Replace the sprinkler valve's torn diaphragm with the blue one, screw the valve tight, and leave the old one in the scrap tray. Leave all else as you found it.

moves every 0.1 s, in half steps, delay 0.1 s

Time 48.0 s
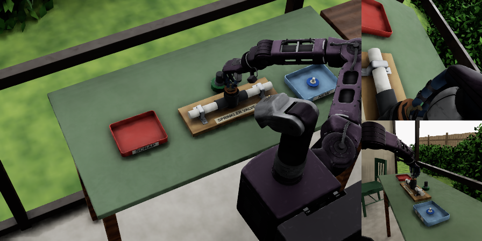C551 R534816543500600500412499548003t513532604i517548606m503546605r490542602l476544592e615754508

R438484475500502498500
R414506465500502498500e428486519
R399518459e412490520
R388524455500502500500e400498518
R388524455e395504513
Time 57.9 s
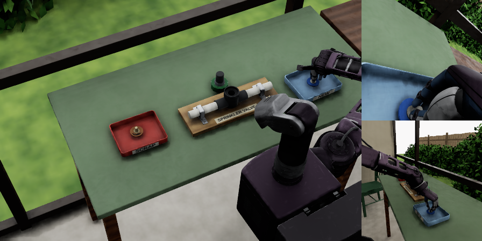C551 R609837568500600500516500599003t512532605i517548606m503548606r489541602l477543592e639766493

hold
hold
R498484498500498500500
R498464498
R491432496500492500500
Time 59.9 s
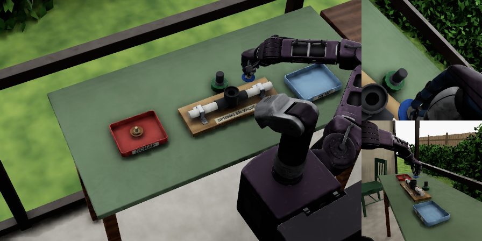C551 R546808547500600500453500588002t512532605i518546606m503547606r489540602l477542592e621754505

R454534482500478502500
R476544490500482502500
R491534496
R498516498500496500500
hold
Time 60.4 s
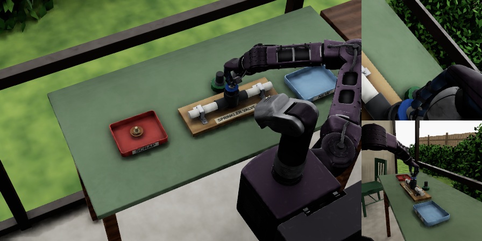C551 R535815543500600500439500579002t512532605i518546606m504547606r489540602l477542592e613756508

R500500498
hold
hold
hold
R498500498
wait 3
R500510498
R499518496
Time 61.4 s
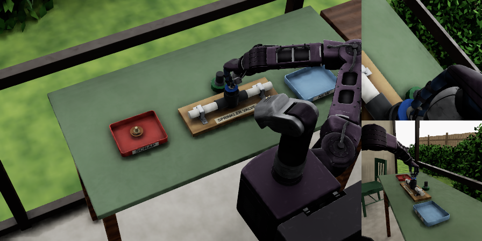C551 R535815543500600500439500579002t512532605i518546606m504547606r489540602l477542592e613756508

R499524496
R500524498
R500524498
R498520498
R498514498
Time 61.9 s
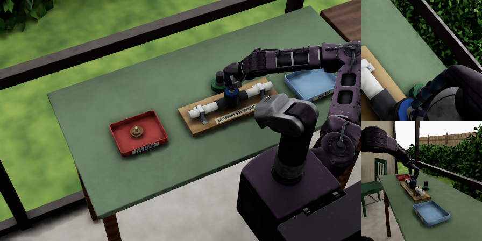C551 R535820543500600500439500579002t512532605i518546606m504547606r489540602l477542592e613758509

hold
hold
Rt501506498i500498499m500497498
Rt500502500i500499500m500499500
Rt500499500i500501500m500501500r500501500l500501500
Rt500497500i500503500m500503500r500504500l500503500
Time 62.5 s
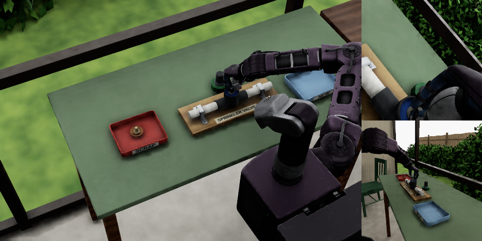C551 R535822543500600500439500579003t512531605i518546605m504547605r489540602l477542592e613759509

Rt500495500i500505500m500505500r500506500l500504500
Rt500492499i500510499m500509499r500513500l500514500
Rt501495499i500507500m500506500l500512500
R500502498i500504500m500503500r500508500
hold
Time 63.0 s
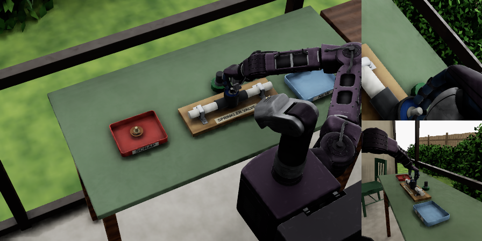C551 R535822543500600500439500579016t512525605i518553605m504554605r489550602l477551592e613759509

Rm500499500l500501500
hold
Rt500501500
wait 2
R498484500
R496468503500498500500t500493500i500506500m500506500r500507500l500507500e502478498
R493456516500496500500t500490500i500510500m500510500r500510500l500510500e496472499
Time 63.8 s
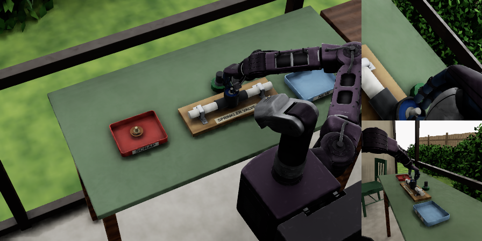C551 R535820543500600500439500579018t513524604i518555605m504555605r489555602l477557592e613759509

R489458530500496500500l500509500
R484476548500494500500
R482498560500492500500
R478512571500492500500
R476518580500492500500
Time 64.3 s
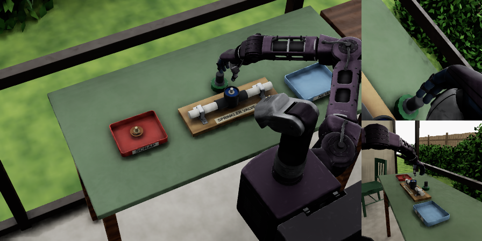C551 R532814553500600499435500576038t513515604i518565605m503565605r489565602l477567592e609755510

R478520571502492500500
R482522558502494500500
R488526535502496500500
R493530519e476512504
R497524507502498500500e492504499
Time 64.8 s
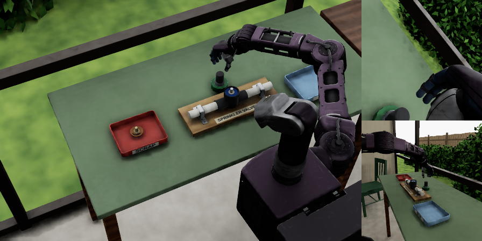C551 R528819567500600499431501572038t513514604i518565605m503565605r489565602l477567592e597760513

Re496502501
hold
hold
hold
R500514498
R499530496
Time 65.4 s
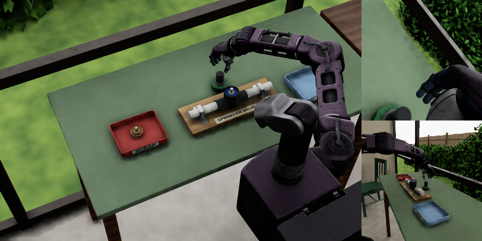C551 R527821568500600500430500572038t513514604i518565605m503565605r489565602l477567592e596761513

R499546496
R500554498
R500548498
R500536498
R500520498
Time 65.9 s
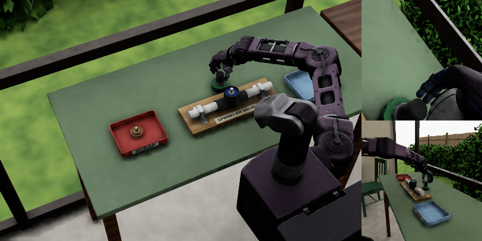C551 R527831568500600500430500572038t513514604i518565605m503565605r489565602l477567592e595766513

hold
hold
Rt500506500i500494500m500494500r500494500l500494500
Rt500512500i500488500m500488500r500488500l500488500
Rt500512500i500488500m500488500r500488500l500488500
Rt500510500i500489500m500489500r500494500l500492500
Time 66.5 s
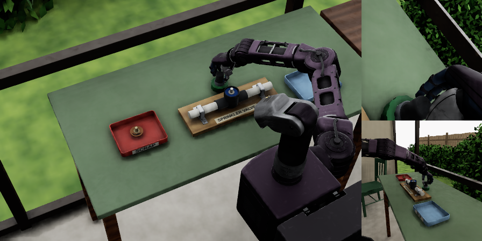C551 R528833568500600500430500572028t513519604i518560606m503559605r489559602l476561592e594768513

Rt500501499i499497499m500499499r500495500l500495500
Rt501509497i499495498m500499498
Rt502517495i499492497m500498498
Rt502521493i499489496m500496498
Rt502519494m500495498
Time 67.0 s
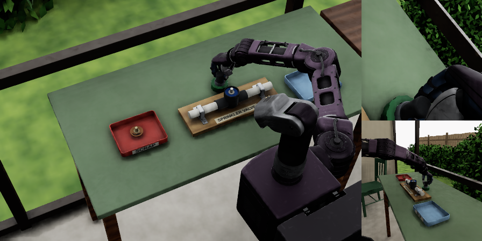C551 R528833568500600500430500572022t513522604i518557606m503555605r489550603l476552592e594768513

Rt501519494i500486496m501494498r500499500l500499500
Ri500486496
hold
hold
R500488498
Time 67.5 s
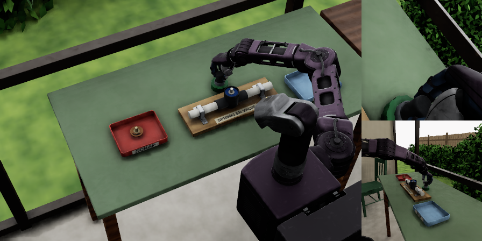C551 R528833568500600500430500572021t512523604i519557606m504555605r489549603l476551592e594768513

R500470498
R498446498500498502500
R499426494500494500500e514462498
R503408483500488500500e524454496
R508400468500484500500e535448492
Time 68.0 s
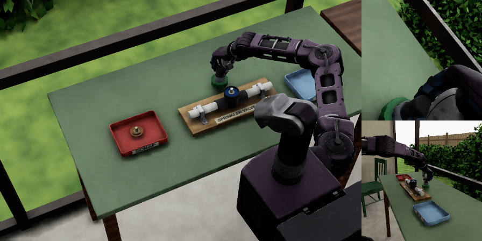C551 R528826568500600500430500571021t512523604i518557606m504555605r489549603l476551592e596763513

R516408444500476500500
R521420425500470500500
R523440416498466500500t503518494m500493498
R522458421498468500500
R520484431498470498500
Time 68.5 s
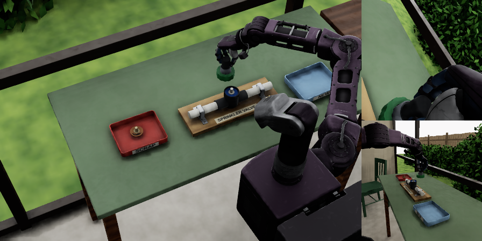C551 R531804556500600501418499557021t512523604i518557606m504555605r489549602l476550592e609754509

R516508442498474498500
R510532464498482500500
R503542481498488500500e508512499
R501532492
hold
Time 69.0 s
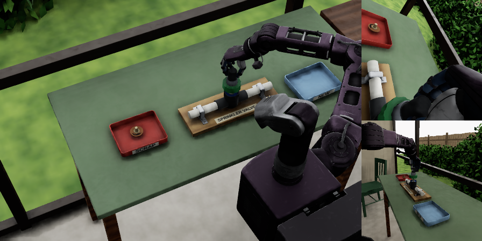C551 R535805543500600500408500538021t513523604i518557606m503555606r489549602l476550592e617756507

hold
hold
hold
R498502500
R498506502
R497510505
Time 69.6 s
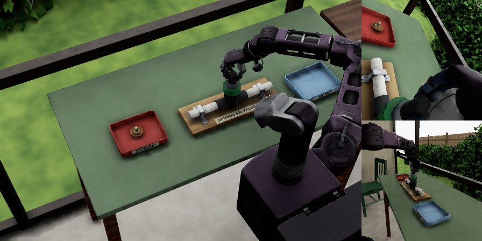C551 R535807543500600500407500537021t513523604i518557606m503555606r489549603l476550592e617756507

R497512505
R498514500
R500514498
R500514498
R498514498
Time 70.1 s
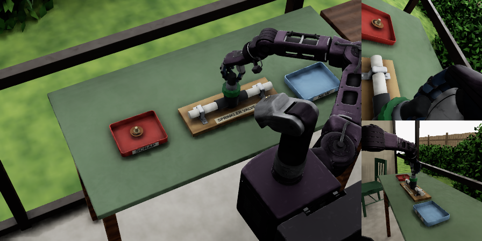C551 R535810544500600500407500537021t513523604i518557606m503555606r489549603l476550592e616757507

R498514498
R500514498
R500514498
R498514498
R498510498
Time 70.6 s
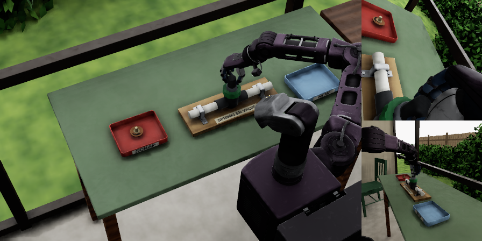C551 R535813544500600500407500537021t513523604i518557606m503555606r489549602l476550592e616758508

hold
hold
hold
R498502500
hold
R498502498
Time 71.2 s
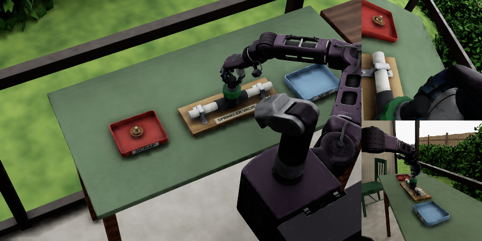C551 R535813544500600500407500537021t513522604i518556605m503554605r489549603l476550592e616759508

hold
R498502500
hold
hold
R498502498
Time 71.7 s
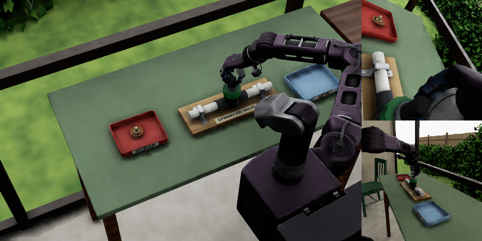C551 R535813544500600500407500537021t513522604i518556605m503554605r489549602l476550592e616759508

Rt501517495i499489497m500495498
Rt500507498i499496499m500498499
Rt500499500i500501500m500501500r500501500l500501500
Rt500497500i500503500m500503500r500503500l500503500
Rt500496500i500505500m500505500r500505500l500505500
Rt500491500i500510500m500511500r500513500l500514500
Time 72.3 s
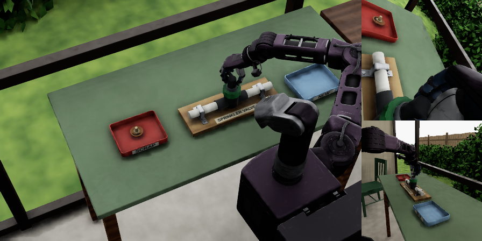C551 R535813544500600500407500537023t513520604i518557606m503555605r489549602l476551592e616759508

Ri500507500
Rt500496500m500506500r500509500l500511500
Ri499500500r500506500l501505500
hold
R500502498500498500500t500498500i500502500m500503500r500505500l500503500
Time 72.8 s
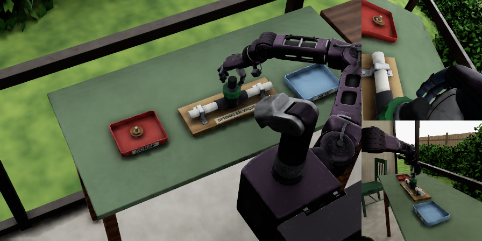C551 R535813544500600500407500537041t513512604i518566606m503566605r489564603l476567592e616759508

R500504498500478500500t500486501i500515500m500514500r500515500l500513497
R500506498500452500500t500484501i500517500m500516500r500516500l500514496
R498506498500434500500t500487500r500513499l500511497
R497504496500428500500t500495499
R497502496500428500500
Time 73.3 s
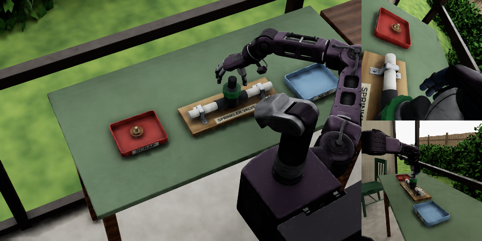C551 R535814544500600500401500512072t513497605i518582606m503581606r489581603l477582589e614762509

R497500496500428500500
R497500496500428500500e444510516
R497502496500430500500
R500506498500446500500e451496511
R500512498500468500500
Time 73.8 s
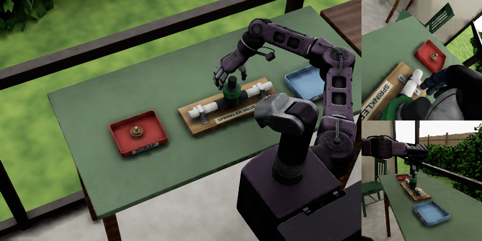C551 R535814543500600500412500453074t513496604i518583606m503582605r489583602l476583589e602766512

R500514498502482500500
R500518498500484500500e482498503
R498518498500484500500e480496504
R498518498500486500500e480496504
R498518498502486500500e480502504
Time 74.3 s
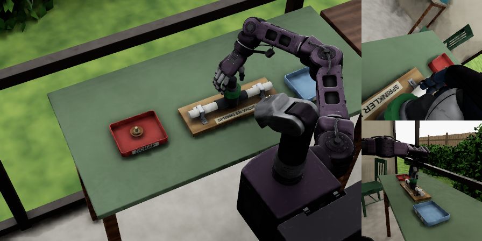C551 R535817543500600499423499436074t513496604i518583606m503582605r489583602l476583589e596765513

R500516500502484500500e482500501
R500516498500486500500
R500514498500488500500
R500512498500492500500
hold
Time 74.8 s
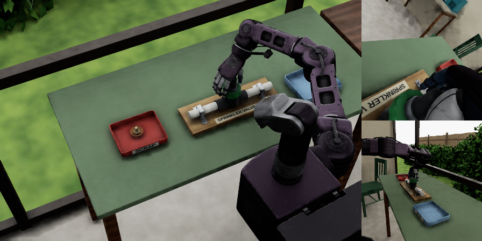C551 R535821543499600500431499427074t513496604i518583606m503582605r489583602l476583589e591766513

hold
Rt500504500i500498500m500497500r500496500l500497501
Rt500512500i500489500m500488500r500488500l500490503
hold
Rt500504500i500492500m500495500r500495500
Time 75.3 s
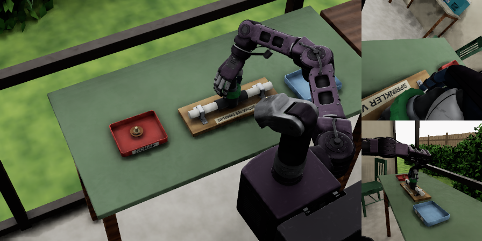C551 R535822543500600500433500426060t513503605i518576606m503575606r489576602l477576591e591766514

Rt500498500m500498500r500497500
R498500498t500512500i500496500m500497499r500496500l500496500
Rt501529496i500488499m500492498e496488501
Rt503543490i499481498m500489498
Rt503542489i499480497m501489498
Rt502538490m501487498r500497500l500498500
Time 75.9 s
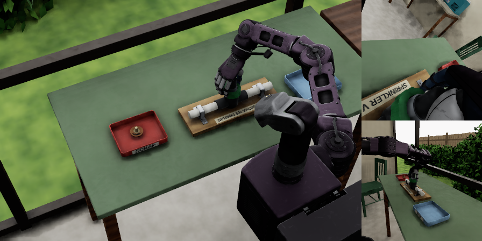C551 R535822543500600500433500426053t514506605i518572606m503571605r489569602l477569591e590765514

Rt501534493i499482498m501488498
Rt500526496i499486499m501491499
Rt500519498i500490500m500493500
Rt499513499i500493500m500495500
R497500496500504500500t499508500i500496500m500496500
R497500496500512500500m501495499
R497502496500526500500t500517499i499492500m501494499
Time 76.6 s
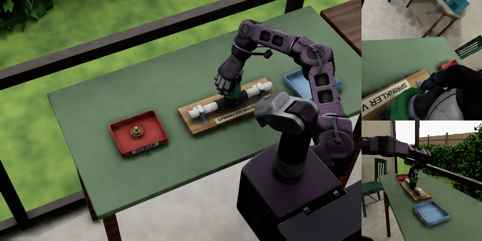C551 R535821543500600500431500427055t513505605i518573606m503571606r489566602l476568591e590765514

R498502498500548500500t502530495i499486499m500491498
R500502498502570500500t504543489i499479497m500488498
R500502498502588498500i499480497e574466484
R498502498500600500500t503537491i498482497
R498502498500602500500t503531493i498484498m501490498
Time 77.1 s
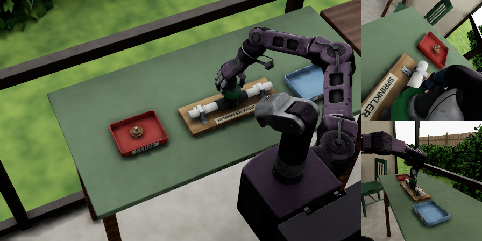C551 R536822543501600501404501471053t512506605i519572606m503571605r489566602l476568591e603761512

R496502499500596502500t502524497i498488499m501492499e523432484
R495502497500578502500t502517499i499492500m501494500
R496502499500562500500t502513500i499494500m500495500
R498502498500552498500t503510500i499496500m500496500e470442493
R498502498502548498500t504513499m500495499e483468495
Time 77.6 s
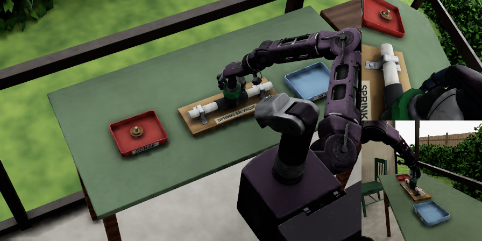C551 R535822543500600500406500535054t511505605i518572605m503571605r489566602l476568591e608745508

R497504496502552498500t505522498i500491500m501493499e502502500
R498502498502564498500t505532494i500485498m501490498e517534505
R496502501502578500500t505530495r500496500e518558511
R496502501502592500500t506528495m501489498e499558514
R496500501502602500500t506524497i499487500m501491499
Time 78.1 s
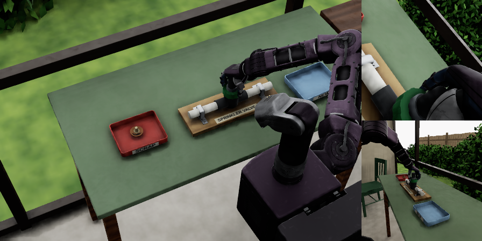C551 R536822543500600499440501580053t511507604i518572605m503572605r489565602l476568591e608747508

R496500501502608500500t505520498i499490500m501492499r501500500e432510518
R496500501502610498500t504516499i499492500m501493500r501501500e409492516
R494502499502612498500t503515499m501492499e392474509
R494502499502610498500t503516499i500491500r500499500e376458498
R496502499502610498500t503519498i500489500r500498500e367450485
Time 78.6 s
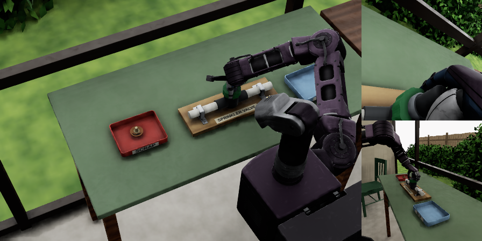C551 R536822543499600499517501599054t513506605i517573605m503572605r490566602l476568591e593749512

R496500499502612498500e365454474
R494500501502596498500t501508500i499495500m500496500r500499500e392480477
R494498501502574498500t499499500i499501500m500501500r500501500l500501500e426496483
R496500501500530498500t500497500i500503500m500503500r500504500l500503500
R496500499500486500500t501495500i500505500m500504500r500505500l500505500e495484493
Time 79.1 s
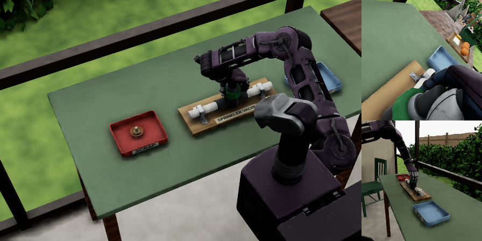C551 R535822543500600500586500551056t512505604i517574606m503574605r489566602l476568591e568741507

R498500498500442500500t501489500i500511500m500511500r501515501l500514497
R500500498500410498500t500491500i500508500m500509500r501517499e558476504
R502502498500390498500r500512499l501508498e599504519
R500504498498384500500i500499500m500501500e633536525
R500502498498384502500l500502499e646562520
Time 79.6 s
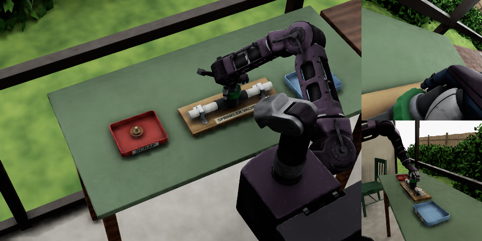C551 R535822543501600500548500588077t512495605i517584606m503584606r490584602l476582589e576738508

R500502500500386502500e644576508
R500500500500386502500e629574495
R502502502500386500500
R502500502500394500500
R500502502500408502500
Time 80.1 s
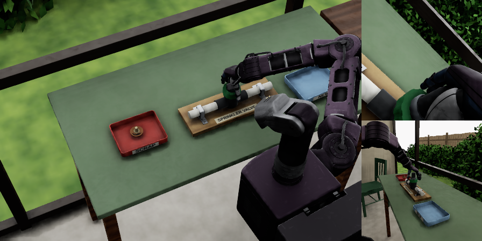C551 R535822543501600499446501584077t512494605i517583606m503584606r489585602l477583588e607753510

R500502502500418502500
R500502502500424500500
R498500502500426500500
R498500500500426500500
R500502500498416500500
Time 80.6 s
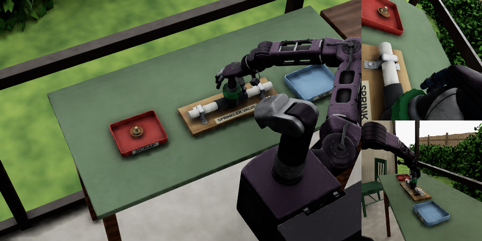C551 R535822543501600500405501532077t512494605i517583606m503584606r489585602l477583588e612754508

R500502498498404502500
R498502498498392502500
R496500499500386502500
R495500497500396502500t500512500i500489500m500489500r500488500l500490503e406518519
R497502494500418500500l500489503e415500513
